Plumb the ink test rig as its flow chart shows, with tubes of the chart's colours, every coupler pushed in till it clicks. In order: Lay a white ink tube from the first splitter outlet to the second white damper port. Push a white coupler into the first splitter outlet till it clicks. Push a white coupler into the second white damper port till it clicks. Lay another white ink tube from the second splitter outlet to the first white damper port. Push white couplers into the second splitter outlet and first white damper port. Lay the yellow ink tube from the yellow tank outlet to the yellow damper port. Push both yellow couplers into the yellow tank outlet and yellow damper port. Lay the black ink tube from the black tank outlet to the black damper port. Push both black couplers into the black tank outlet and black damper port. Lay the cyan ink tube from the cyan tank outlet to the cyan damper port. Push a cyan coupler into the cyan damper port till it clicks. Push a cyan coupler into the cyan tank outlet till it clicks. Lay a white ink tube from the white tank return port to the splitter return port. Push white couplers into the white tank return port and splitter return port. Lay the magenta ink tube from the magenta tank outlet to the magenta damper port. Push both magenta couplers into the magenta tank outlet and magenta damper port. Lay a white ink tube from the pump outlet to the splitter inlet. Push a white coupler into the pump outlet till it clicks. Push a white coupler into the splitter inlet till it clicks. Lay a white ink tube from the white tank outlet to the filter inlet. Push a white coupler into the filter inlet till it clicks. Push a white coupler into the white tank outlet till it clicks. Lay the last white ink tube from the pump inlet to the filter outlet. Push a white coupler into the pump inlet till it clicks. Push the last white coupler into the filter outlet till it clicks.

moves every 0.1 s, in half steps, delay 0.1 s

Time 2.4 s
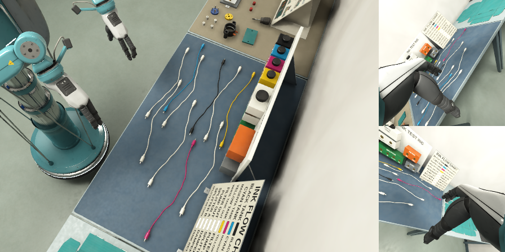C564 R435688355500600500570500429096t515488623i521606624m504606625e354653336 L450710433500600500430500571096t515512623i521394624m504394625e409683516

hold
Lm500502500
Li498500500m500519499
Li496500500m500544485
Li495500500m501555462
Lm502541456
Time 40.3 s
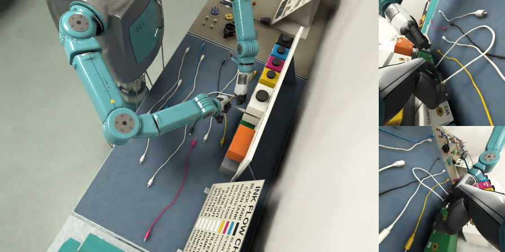C564 R550750385539590482544500590010t517529607i518565608m506543574e463685340 L575760410536592487537499593001t517464605i520443608m506454562e551680498

hold
hold
hold
L502498502
L503496505
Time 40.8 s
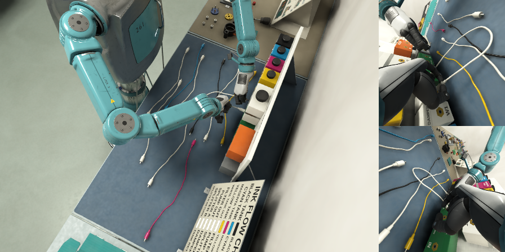C564 R550750385539590482544500590010t517529607i518565608m506543574e463685340 L575760410536592486538499592001t517464605i520443608m506454562e551681498

hold
L504500501
L507500497
L507500497
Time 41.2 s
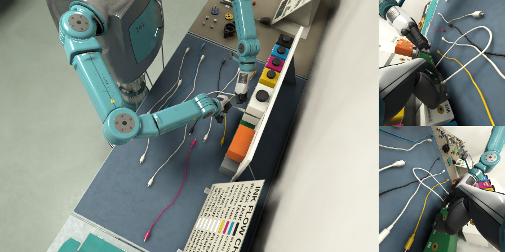C564 R550750385539590482544500590010t517529607i518565608m506543574e463685340 L576760411536592486538499592001t517464605i520443608m506454562e551680499

L504500499
hold
Lt502491496i501510494
Lt502489494i501512492
Lt502487493i502514491
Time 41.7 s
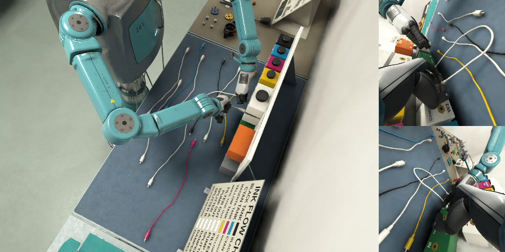C564 R550750385539590482544500590010t517529607i518565608m506543574e463685340 L576760410535592486538499592001t518464605i520443608m506454562e551681498

Li501513492
Lt501491495i499510494
Lt503489495i503512493
L504498501t503486493i503514491
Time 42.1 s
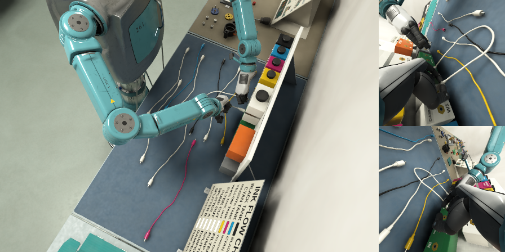C564 R550750385539590482544500590010t517529607i518565608m506543574e463685340 L576760410535592486539499592001t517464605i518443608m506454562e551681498

L508494499t503484491i504516489
L513492496t502488494i501513492
L519490495t502488494i502513492
L523486495498500500500t502486492i503514490
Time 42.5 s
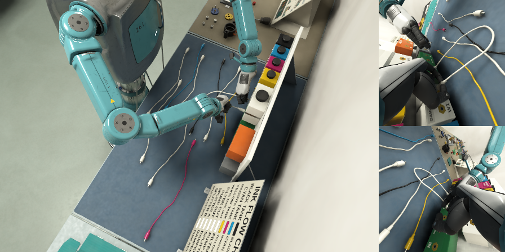C564 R550750385539590482544500590010t517529607i518565608m506543574e463685340 L576760410535593486539499592001t518464605i518443608m506454562e551682498

Lt501484491i504516488
Lt501483490i504518487
L508494499
L504494501
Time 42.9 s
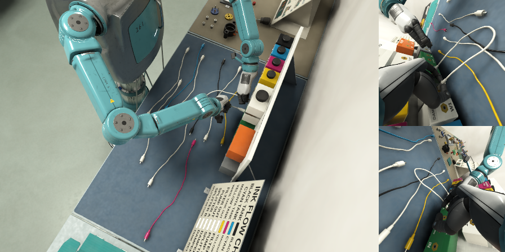C564 R550750385539590482544500590010t517529607i518565608m506543574e463685340 L577759409534593486540499592001t520464605i519443608m506454562e551683498

L502494500
hold
hold
L504496501
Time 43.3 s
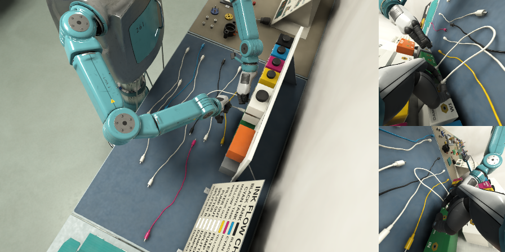C564 R551750385539590482544500590010t517529607i518565608m506543574e463685340 L577759409535593486539499592001t519464605i519443609m506454562e551682498

hold
hold
hold
hold
L504498499t500487493i503514490
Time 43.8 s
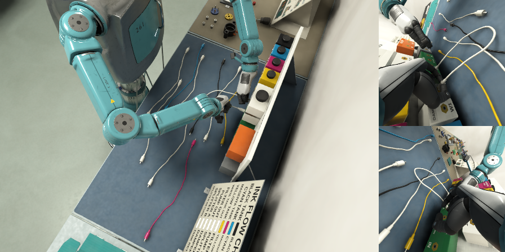C564 R550750385539590482544500590010t517529607i518565608m506543574e463685340 L577759410535593486539500592001t519464605i519443609m506454562e551682498

L502498500498500498500t500495498i501505497e504490499
L496500501495502491500t500501500i500499500e507480505
L489500507492504485500
L482502510492506483500t500502500i500498500e508478513
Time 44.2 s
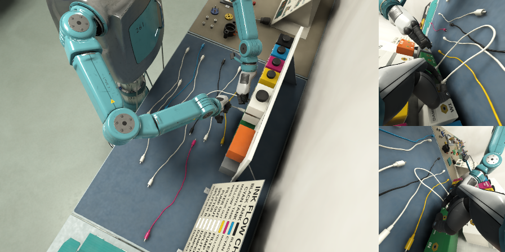C564 R550750385539590482544500590010t517529607i518565608m506543574e463685340 L577759409537591484540500592002t519465606i519442609m506454562e552680498

L479504509492506483500t500503500i500498500e503494519
L485504504493504489500t500504501i500497500e502504514
Lt500502500i500496499m500501505e501502506
Lt499501500m500502507
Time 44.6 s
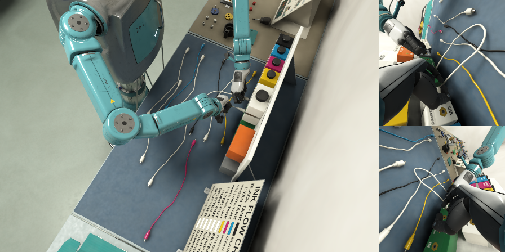C564 R550750385539590482544500590010t517529607i518565608m506543574e463685340 L574759411546586477543500590007t519468606i518439609m506454562e553678501

Lt499500500i499499499m500502507
Lm500501506
Lm500500505
hold
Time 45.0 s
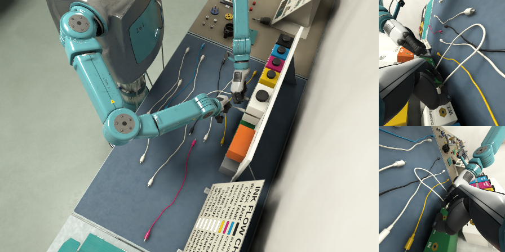C564 R550750385539590482544500590010t517529607i518565608m506543574e463685340 L574759411546586477543500590007t518469606i518437608m506457571e553678501

hold
Lt500495500i501505500
hold
Li501505500
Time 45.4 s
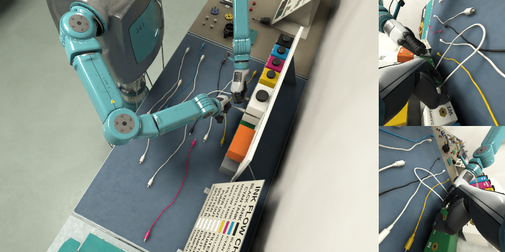C564 R550750385539590482544500590010t517529607i518565608m506543574e463685340 L574759411546586477543500590004t518467606i518439608m507456574e553678501

Li500505500
Lt499504500i500505500
Li500505500
Lt500499499i500502498
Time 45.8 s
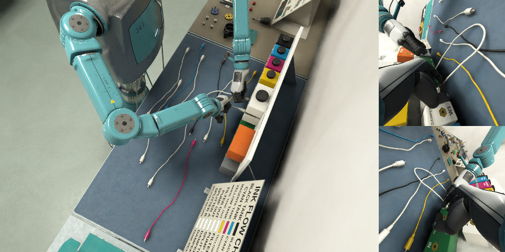C564 R550750385539590482544500590010t517529607i518565608m506543574e463685340 L574759411546586477543500590001t518466606i519445608m507456574e553678501

Lt501491496i502506495m500500498
Lt502485493i503510492m500500497
Lt502486493i503512492m500500497
L500496500t502485492i503513492m500500497
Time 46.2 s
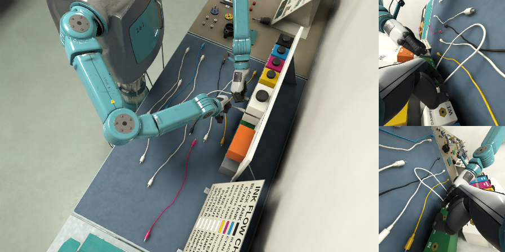C564 R551750385539590482544500590010t517529607i518565608m506543574e463685340 L574759411546586477543500590000t518465605i519446607m507456572e553678501

L502494498m500500497
L506494499t502485492i503514492m500500497
L512494498i503514491m500500497e499496496
L519496497e498500498
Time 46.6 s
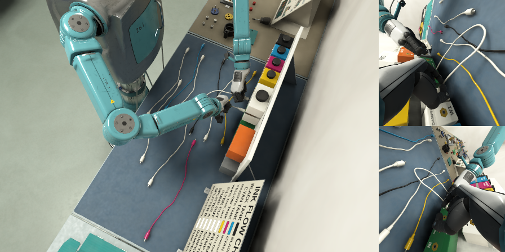C564 R550750385539590482544500590010t517529607i518565608m506543574e463685340 L574758411546586477544500590000t518464606i519446608m507456568e553677501

L521496497t501485492m500500497e498506500
L521496497
Li503515490m500500497
hold
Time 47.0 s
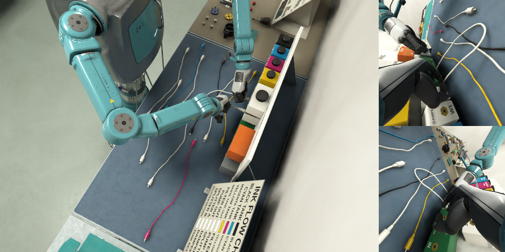C564 R550750385539590482544500590010t517529607i518565608m506543574e463685340 L575759410546586477544500590000t519463605i519446608m507456565e552678501

hold
Li503515491m500499499
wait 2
L524492499
L530492500
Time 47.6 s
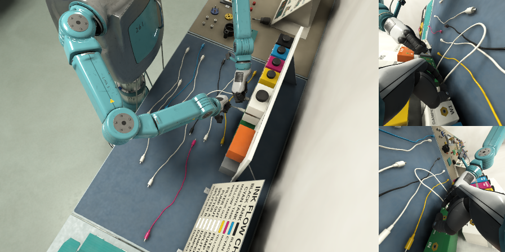C564 R550750385539590482544500590010t517529607i518565608m506543574e463685340 L575759410546586477544500590000t519463605i519446608m507455563e552678500

L535492499
L533494499
hold
L530492500
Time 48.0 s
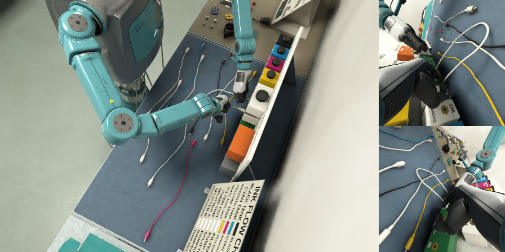C564 R550750385539590482544500590010t517529607i518565608m506543574e463685340 L576759410545586477545500590000t519463605i519445608m507455563e552680501

L522492501
L516494502
L514494502
hold
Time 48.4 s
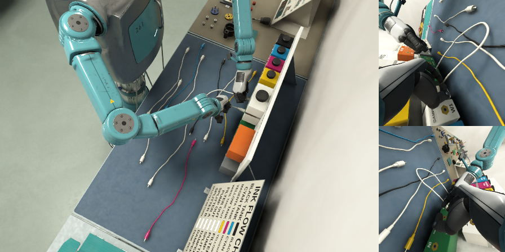C564 R550750385539590482544500590010t517529607i518565608m506543574e463685340 L576758410546586477544500590000t519463605i519445608m507455563e552679501

hold
hold
hold
L510496501
L504498501
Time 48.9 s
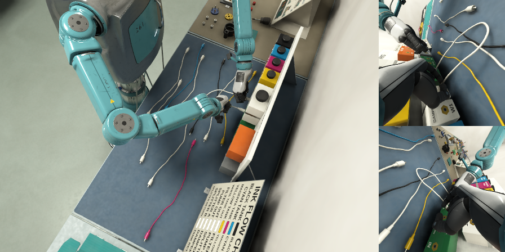C564 R550750385539590482544500590010t517529607i518565608m506543574e463685340 L576758410546586477544500590000t519463605i519445608m507455563e552678500

L500498502
L495498503e501506508
Le501508508
Lt502485491i504516489
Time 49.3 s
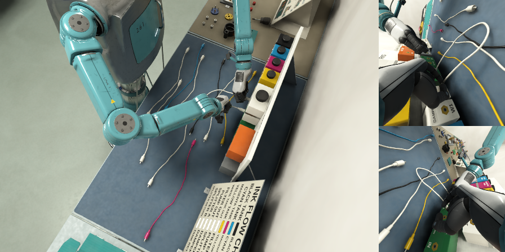C564 R551750385539590482544500590010t517529607i518565608m506543574e463685340 L575758410547586477543500590000t518463606i519445609m507455563e553678501

hold
hold
L496500501t501487492i503514490m500500501
R496498501 L493498503t500495497i501505495m500501505
R483492508 L482488510t500504500i500494498m500502508
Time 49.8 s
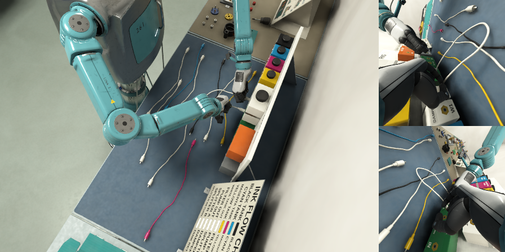C564 R551750385539590482544500590010t517529607i518565608m506543574e463685340 L575758410547586477543500590000t518463606i519445609m507455563e553679502

R470486514 L469476516t500509502i499490499m500501506
R457480518502510498500 L458458524498494502500t501510502i499489500m500500504
R453480518507520497500 L457450530495484503500t500506501i499494501m499499505
R464488509509528495500 L472460528491474505500t500501499
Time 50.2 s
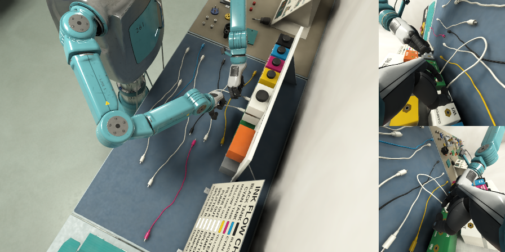C564 R544747388539590481548498588010t517529607i518565608m506543574e458685338 L568752414546586478540502591011t518471607i518435608m507457571e553680509

R482494499509532493500 L488478525487468504500
R493500495509536491500 L499492520485464504500m500500501
R497500493509536491500 L505498519485464506500
R497502492509538493500 L507500521487464506500
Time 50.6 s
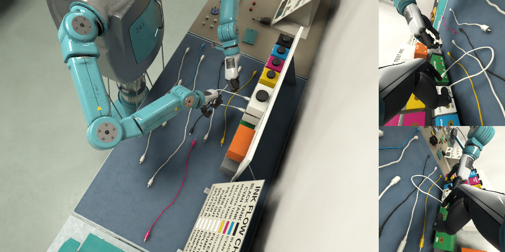C564 R540746388538590478567490574010t517529607i518565608m506543574e450691337 L566748419548586481518511598011t518471606i518434608m506456574e550690521

R498502488509538495500 L507500523489464505500
R496502487507538497500 L507500525491462505500
R496502487504538499500 L508502527493462505500
R496502487504536501500e500522514 L510502532495462505500
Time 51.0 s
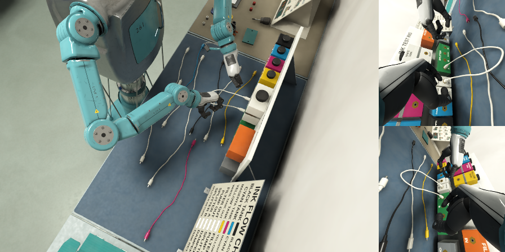C564 R539746385534590473584484552010t517529607i518565608m506543574e446699340 L567748425548587488490519598011t518471606i518434608m506456574e544699526

R496504483504536503500e506518513 L511502534499462508500
R496504483503538505500e510520516 L511500538501462508500
R496504483501538504500 L512500540505464509500
R497502481501538506500 L512502542505464509500
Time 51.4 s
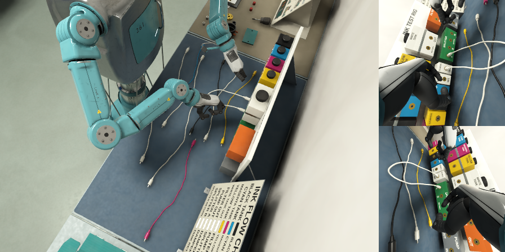C564 R538747381524592467595485526010t517529607i518565608m506543574e447703343 L569748433545589501463518591011t518471606i518434608m506456574e541704527

R495504479501538508500 L514502542505462507500e498502498
R497504479501536508500 L514502542507462507500
R497504479501536508500 L514500542507462509500
R497506479499536508500 L514502542505462509500
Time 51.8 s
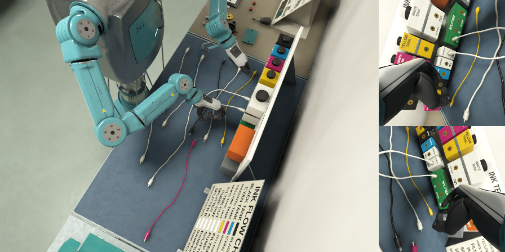C564 R536748377509593464599490499010t517529607i518565608m506543574e450707347 L572748443537591516438512578011t518471606i518434608m506456574e540705528

R497508479499538508500 L514502542505464509500
R495512479501538508500 L516506543507464509500
R495518479501536508500 L516514543507464509500
R497532479501534508500 L514532540505466507500
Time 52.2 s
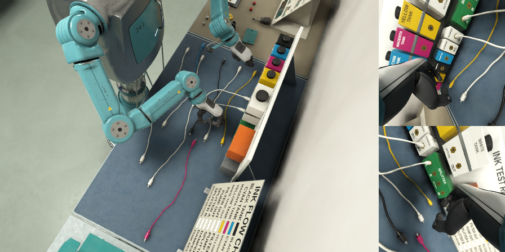C564 R535750372494593464596496472010t517529607i518565608m506543574e455710352 L575749452525593528419504558011t518471606i518434608m506456574e540706527

R499548482501530508500e515514522 L511552534503470507500
R499560490499518504500e506514517 L507562519501482504500
R501562496 L501564506
R498540498 L498542500
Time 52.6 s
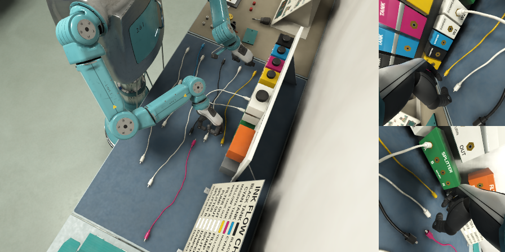C564 R534761370483593466590500456010t517529607i518565608m506544574e458713356 L577760458516593533410500543011t518471606i518434608m506456574e537709526

R498514500
R500502502 L500500500
hold
hold
